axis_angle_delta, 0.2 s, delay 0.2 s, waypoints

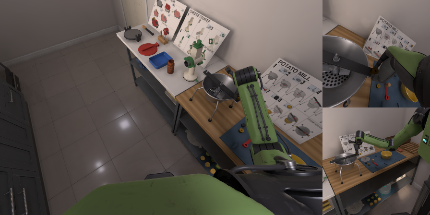R 487 -454 1072, 1 0 -100, 27 -96 0, 12, tips 14 26 124, 15 61 125, 7 44 70, -10 41 61. Base. Camera 118 -8 1633, 52 -5 -85, -10 -99 0

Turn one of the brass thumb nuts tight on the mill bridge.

position: 0.0 0.1 0.2; rotation: 0.22 0.13 -0.97 0.2; gripper: 1.8; thumb: -0.6 -0.3 0.0; index: 0.7 0.4 0.0; middle: 0.0 0.0 -0.1; ring: 0.0 0.1 -0.1
base: 0.0 0.0 0.0
